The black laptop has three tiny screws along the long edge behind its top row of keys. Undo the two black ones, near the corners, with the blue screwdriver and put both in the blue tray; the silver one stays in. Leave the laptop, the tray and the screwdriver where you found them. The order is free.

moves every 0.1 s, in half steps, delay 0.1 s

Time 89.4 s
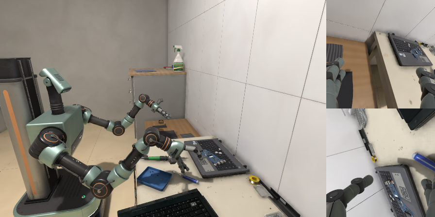C518 R540609414586550495452584525095t500478643i512598633m488582643e434635411 L513606550578551464487457411126t500575645i512426647m488426647e415634562

R498454501e501456502 L497454499e500456500
R498454501e500458500 L498456501e500458500
R498458501e500460500 L498458501e500460500
R500460500e500460500 L500460500e500460500
R500458500e500458500 L500458500e500458500
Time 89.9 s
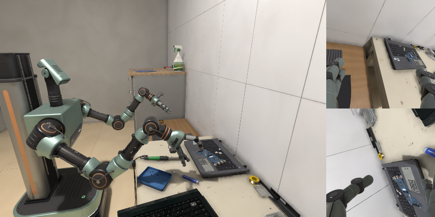C518 R540599414586551495452584525095t500478643i512598633m488582643e434626411 L513596550578551464487457411126t500575645i512426647m488426647e415624562

R497454499e500456500 L497454499e500456500
R497452499e500456500 L497452499e500456500
R497456499e500458500 L498456501e500458500
R498464501e497464499 L498466501e497464499
R498478501e496474500 L498480501e494476499
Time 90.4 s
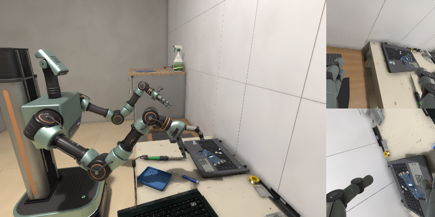C518 R540587414586551495452584525095t500478643i512598633m488582643e434613411 L513583550578551464487457411126t500575645i512426647m488426647e414611562

hold
hold
hold
hold
L497494499
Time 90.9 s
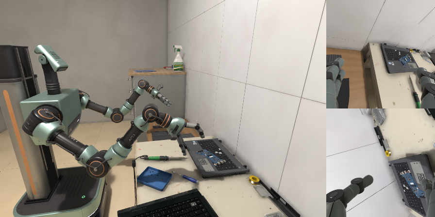C518 R540585414586551495452584525095t500478643i512598633m488582643e433611411 L513582550578551464487457411126t500575645i512426647m488426647e414610562

Rt500499501i500501499
Rt500488505i500496503m500498501
Rt500473507i500488508m500495502
Rt500459503i500480511m500493503
Rt500462498i500483508m500493503
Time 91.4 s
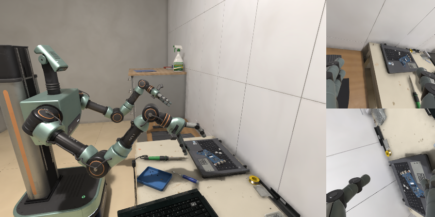C518 R540585414586551495452584525106t500461649i512589640m488579644e433611411 L513582550578551464487457411126t500575645i512426647m488426647e414610562

Ri500489504m500496502
Rt500484496i500495501
Rt500492498
hold
hold
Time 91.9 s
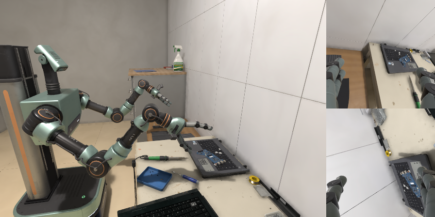C518 R540585414586551495452584525126t500425645i512574646m488574646e433611411 L513582550578551464487457411126t500575645i512426647m488426647e414610562

hold
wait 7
R503502498525516503500t500508500i500493500m500493500
R509506495552532508500t500513500i500487500m500487500
R510508496563540511500t500512500i500488500m500488500
R508508498560540510500t500509500i500489500m500489500
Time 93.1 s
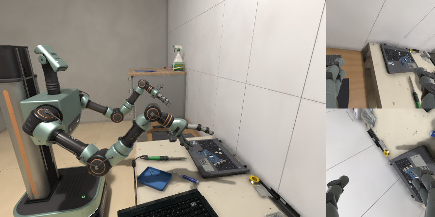C518 R541587414583556495457570557109t500436646i512562647m488563647e435608411 L513582550578551464487457411126t500575645i512426647m488426647e414610562

R508510498559544508500t500507500i500488500m500488500
R505510497557544509500t500506500i500488500m500488500
R505508497556544510500t500506500i500488500m500488500
R505510497557548509500t500506500i500488495m500488496
R503512498556550510500t500507500i500488491m500488492
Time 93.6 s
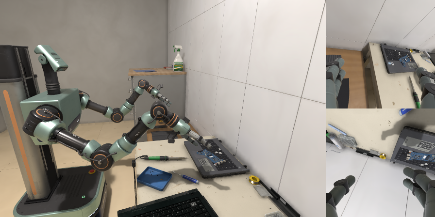C518 R543590413576565495486524596083t500446646i512545646m488546646e438603413 L513582550578551464487457411126t500575645i512426647m488426647e414610562

R502512499553548510500t500508500i500487485m500487486
R500512500553550510500t500509497i500489488m500488487
R501514502552552508500t500509494i500489493m500490492
R501512502549552507500t500509490i500490497m500490496
R498514501548552510500t500511487i500494499m500494499
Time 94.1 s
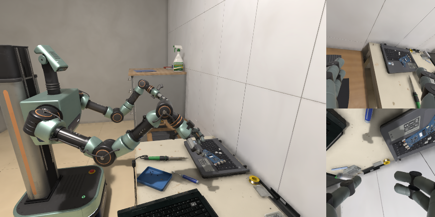C518 R544595413568573495532477592051t500459640i512527631m488528631e440599415 L513582550578551464487457411126t500575645i512426647m488426647e414610562

R498516501548554510500t500512489i500494499m500494499
R498516501546556509500t500510493i500496500m500495500
R497518502546558509500t500507497
R495518503544558510500t500505500i500498500
R495518503543560509500t500506500
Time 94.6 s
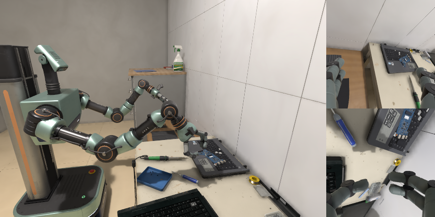C518 R543600413558581495573450546030t500473629i512521631m488520631e442595416 L513582550578551464487457411126t500575645i512426647m488426647e414610562

R494518501540558508500
R492522502540560511500t500507497i500496498m500496498
R493522504538560512500t500500499i500499500m500499500
R493522504537562510500t500503499i500496499m500496499
R490522504534562510500t500499502i500502501m500502501
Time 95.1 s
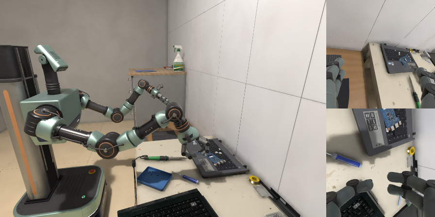C518 R542607414548588496586452481022t500479628i512518630m488518630e443592417 L513582550578551464487457411126t500575645i512426647m488426647e414610562

R489524505532562511500
R490524506531564512500i500502501
R490524506530564510500
R487526506528566511500
R486528504526566512500
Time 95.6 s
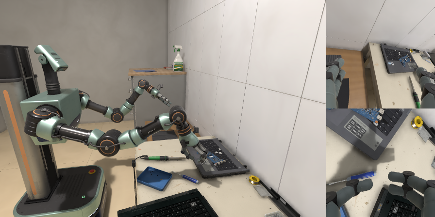C518 R539614416537593497561474425024t500479630i512520631m488520631e444590419 L513582550578551464487457411126t500575645i512426647m488426647e414610562

R487526506525566510500
R485528507523568511500
R485528507522568512500
R485526507521566511500
R484528508518568510500
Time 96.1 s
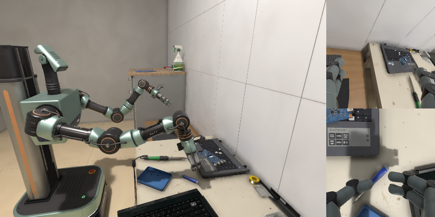C518 R536622417525597498505497400024t500479630i512520631m488520631e445588420 L513582550578551464487457411126t500575645i512426647m488426647e414610562

R481528507516568511500
R481528507515568512500
R481528507513570513500
R483524506512564512500
R488512503507540507500
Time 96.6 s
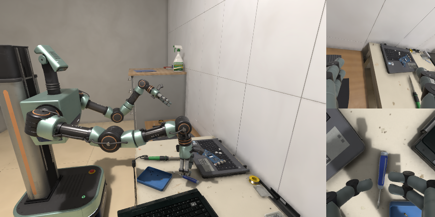C518 R531631419513599499446507416024t500479630i512520631m488520631e445586421 L513582550578551464487457411126t500575645i512426647m488426647e414610562

R493504500502516503500
hold
hold
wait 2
R497512502499498498500
R497526502499496498500
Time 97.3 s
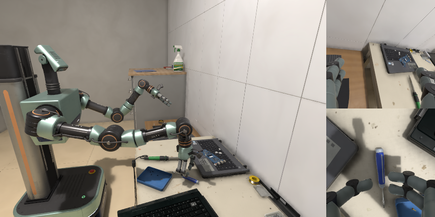C518 R531631419511599499440506421024t500479630i512520631m488520631e445585421 L513582550578551464487457411126t500575645i512426647m488426647e414610562

R497534502
R498530501501498497500
R497518502502498499500
hold
R497496499
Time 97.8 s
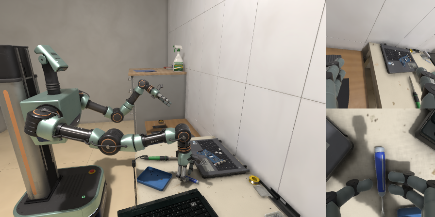C518 R531639420512599500442507419024t500479630i512520631m488520631e444590421 L513582550578551464487457411126t500575645i512426647m488426647e414610562

hold
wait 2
R497500499
R497504499
R497506499
R496508500
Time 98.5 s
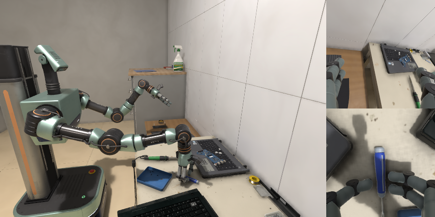C518 R531640420512599500442507419024t500479630i512520631m488520631e444590421 L513582550578551464487457411126t500575645i512426647m488426647e414610562

R496508500
R497508499
R498508501
R498508501
R497498499
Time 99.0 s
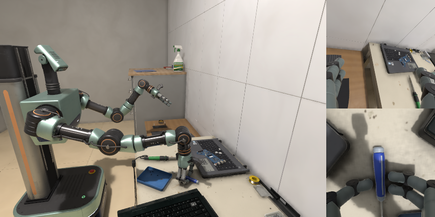C518 R531642420512599500442507419024t500479630i512520631m488520630e444590421 L513582550578551464487457411126t500575645i512426647m488426647e414610562

hold
hold
Rm500500501
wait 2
Rt500502500i500498500m500499501
R497500502t500505500i500495500m500495501
Rt500505500i500495500
Rt500504500i500495500m500495500
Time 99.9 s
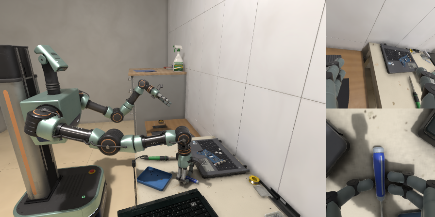C518 R531642420512599500442507419021t500480630i512518631m488518630e444590421 L513582550578551464487457411126t500575645i512426647m488426647e414610562

Rt500503500i500495500m500495500
Rt500503500i500495500m500495500
Rt500499499i500499499m500499500
Rt500506495i500495496m500495497
Rt500513491i500490493m500491494
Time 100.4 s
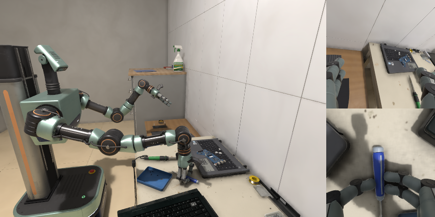C518 R531642420512599500442507419013t500483630i512513631m488513631e444591421 L513582550578551464487457411126t500575645i512426647m488426647e414610562

Rt500516490i500488493m500488493
hold
R497498499t500514492i500487494m500488494
hold
R497500499
Rm500488494
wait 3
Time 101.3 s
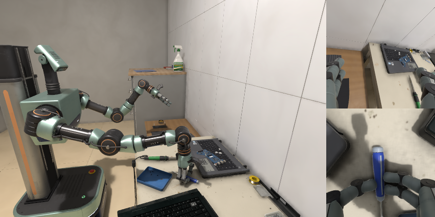C518 R531642420512599500442507419009t500486628i512512630m488512630e444591421 L513582550578551464487457411126t500575645i512426647m488426647e414610562

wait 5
R497500499
hold
hold
R497488499 L495504489498502504500t500494500i500506500m500506500
R497476499 L494510478495506508500t500488500i500512500m500512500
R497460499t500515491i500487494m500487493 L492512472494506509500t500488500i500512500m500512500
R499452506501498497500 L492512472494506509500t500490500i500511500m500511500
R504454537506490494500 L492512472495506510500t500493500i500511500m500511500
R506460571512480493500 L492512472495508510500t500495500i500511500m500511500
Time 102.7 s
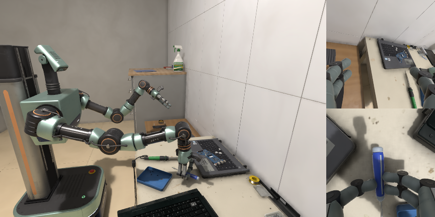C518 R531635420513599500442508419008t500486629i512511630m488512630e444589421 L512585545573554459486452413106t500562646i512439647m488439647e414610559

R507460587515476491500 L490510473495508508500t500495500i500511500m500511500
R505460588516476488500 L490510473496506509500t500494499i500511498m500511498
R501460589518476487500 L490510473495506510500t500493500i500511494m500511494
R497462586517476490500 L489510474495506510500t500492500i500512489m500512489
R496462589517474490500 L489510474495506508500t500491499i500513486m500513486
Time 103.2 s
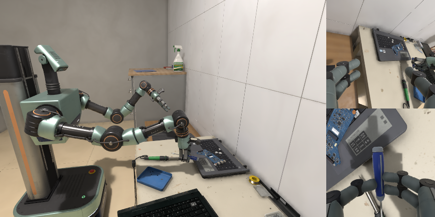C518 R533624445521596519464525410008t500486629i512511630m488512630e444589429 L509589536564559451486446417076t500552646i512459643m488459643e415610555

R493462589518474487500 L488510472495508508500t500491495i500511489m500511489
R490464586518476487500 L488508472495508510500t500491492i500510494m500510494
R489466585518478487500 L489508474495506510500t500491489i500509498m500509498
R485466587518476487500 L488508472496506509500t500488488i500511500m500511500
R481468584518476487500 L486508473496508509500t500490491i500505500m500505500
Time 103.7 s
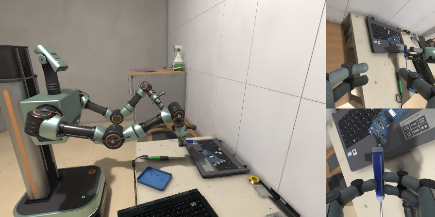C518 R532614469526589538488542410008t500486629i512511630m488512630e443591436 L506592529556562445486442420045t500537636i512475631m488475631e416610552

R478470582518476487500 L486506473496508509500t500492495i500505500m500505500
R476472578519476488500 L486506473496508509500t500494499
R473472578520476487500 L486506473496508509500t500494500
R472472576519478486500 L487506475496506509500t500492500
R468474574519478486500 L486506473496506509500
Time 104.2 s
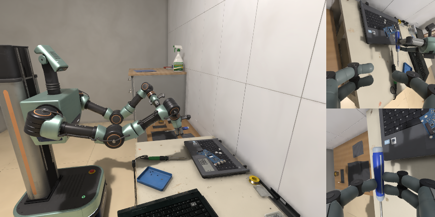C518 R526607491525577558514556419008t500486629i512511630m488512630e440595443 L502594522546564439485438423026t500525630i512481631m488481631e417609548

R464472571519478486500 L483506473496508509500t500498500
R462474568519478486500 L484506474496508509500t500499499i500503499m500503499
R463474563518480487500 L486506478496506509500t500498500i500501500m500501500
R476484538512486493500 L491502485499504506500t500498499i500502499m500502499
L494498494t500499500i500499500m500499500
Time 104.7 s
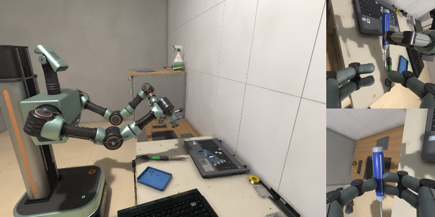C518 R518600510522564574536565433008t500486629i512511630m488512630e437600449 L499596515537566435486434426020t500520629i512483630m488483630e417609545

hold
hold
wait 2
L500498500
R499500498
L499498498
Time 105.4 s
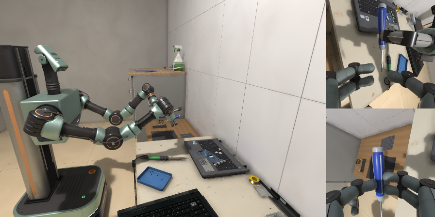C518 R517600510521563575537566434008t500486629i512511630m488512630e437600449 L498596515537566435486434426020t500519629i512482630m488482630e417609545

hold
hold
hold
L504510488t500499500i500501500m500501500
L511520477t500495498i500504498m500504498
L514526470t500498500i500501500m500501500
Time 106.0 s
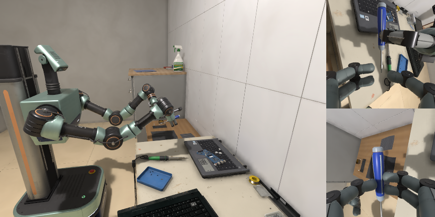C518 R517600510521563575537566434008t500486629i512511630m488512630e437600448 L500599512536566434486434426018t500518629i512483630m488483630e417610543

L514524470t500495498i500504499m500504499
L514524470t500500501i500500501m500500501
L512522474t500497499i500503499m500503499
L507514484t500502502i500499501m500499501
L501504494t500502501
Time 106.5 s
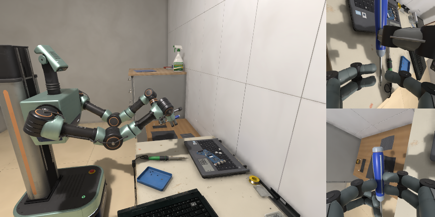C518 R518600510521563575537566434008t500486629i512511630m488512630e437600448 L503605506536566435486434426011t500515628i512486630m488486630e416611538

Li500498501m500498501
hold
Lt500495500i500504500m500504500
Rt500514492i500487492m500486492
Lt500495500i500505500m500505500
Lt500496500i500505500m500505500
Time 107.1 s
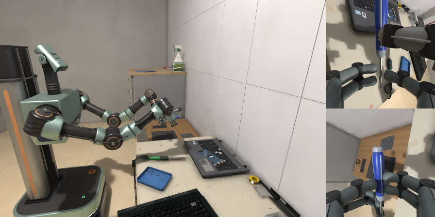C518 R517600510521563575537566434008t500486629i512511630m488511630e437600448 L503605506537566435486434426008t500513629i512488630m488488630e416611538

Lt500497500i500505500m500505500
Lt500497500i500505500m500505500
Lt500496500i500505500m500501500
Lt500498498i500502498m500502498
Lt500492493i500507495m500507495
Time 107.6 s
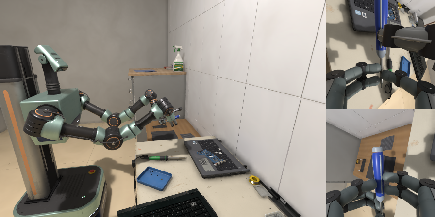C518 R518600510521563575537566434008t500486629i512511630m488511630e437600448 L503605506537566435486434426000t500509630i512492631m488492631e416611538

Lt500487488i500512491m500513491
Lt500486489i500512492m500513492
Li500512493
Lt500486490m500513493
hold
Li500512493
hold
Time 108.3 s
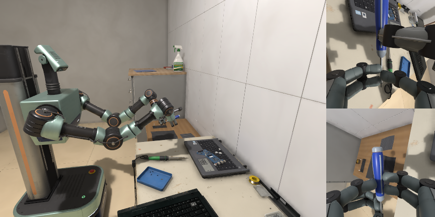C518 R518600510521563575537566434008t500486629i512511630m488511630e437600448 L503605506537566435486434426000t500508628i512494630m488493630e416611538

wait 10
Rt500508496i500493496m500493496
Rt500499500i500499500m500499500
Rt500498500i500501500m500501500
Rt500497500i500503500m500502500
Rt500497500i500504500m500503500
Rt500493500i500510500m500508500
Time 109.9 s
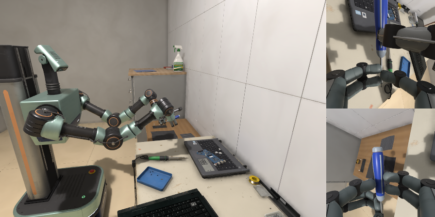C518 R517600510521563575537566434013t500483629i512513630m488514631e437600448 L503605506537566435486434426000t500508629i512494630m488493630e416611538

Rm500509500
Rt500496500m500508500
Rm500503500
hold
hold
hold
